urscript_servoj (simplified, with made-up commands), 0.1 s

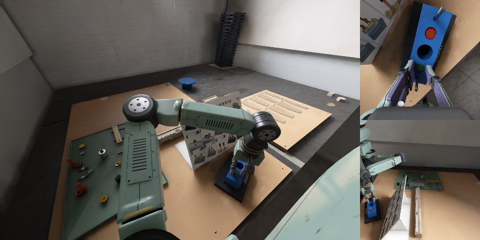R joints 12 106 85 121 75 86 100, 339 -394 94, 1 -1 -100, -80 -60 0, 27. Torso joints 607. Base. Camera 230 -45 577, 67 -41 -62, -52 -86 0
servoj([0.2086, 1.8442, 1.4831, 2.1101, 1.3066, 1.5067, 1.7444])
rq_move(198)
set_torso([0.607])
set_base([0.000, 0.000, 0.0000])

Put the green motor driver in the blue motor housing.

servoj([0.2048, 1.8664, 1.4422, 2.0951, 1.2673, 1.5335, 1.7535])
